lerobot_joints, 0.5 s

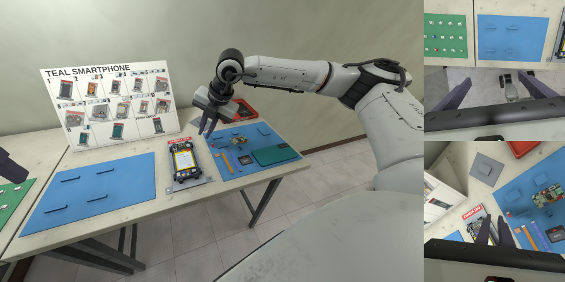R joints 100 54 -92 107 -93 77 -75, 522 -215 72, 32 13 -94, -72 -61 -33, 19. L joints -34 136 55 99 128 -92 44, 418 249 208, 0 0 -100, 0 -100 0, 128. Torso joints 290. Head -28 42. Camera 143 -40 406, 65 -35 -67, -48 -88 0
{"right_j1.pos": 100.1, "right_j2.pos": 53.6, "right_j3.pos": -91.7, "right_j4.pos": 107.1, "right_j5.pos": -92.9, "right_j6.pos": 77.0, "right_j7.pos": -75.0, "right_grip.pos": 15, "left_j1.pos": -34.3, "left_j2.pos": 135.9, "left_j3.pos": 54.6, "left_j4.pos": 99.5, "left_j5.pos": 127.6, "left_j6.pos": -92.3, "left_j7.pos": 43.9, "left_grip.pos": 100, "t1.pos": 290.2, "pan.pos": -28.5, "tilt.pos": 42.0}

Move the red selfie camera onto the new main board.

{"right_j1.pos": 92.0, "right_j2.pos": 67.8, "right_j3.pos": -85.7, "right_j4.pos": 88.1, "right_j5.pos": -63.1, "right_j6.pos": 78.3, "right_j7.pos": -78.6, "right_grip.pos": 15, "left_j1.pos": -34.3, "left_j2.pos": 136.0, "left_j3.pos": 54.6, "left_j4.pos": 99.4, "left_j5.pos": 127.6, "left_j6.pos": -92.4, "left_j7.pos": 43.9, "left_grip.pos": 100, "t1.pos": 290.2, "pan.pos": -28.4, "tilt.pos": 42.0}
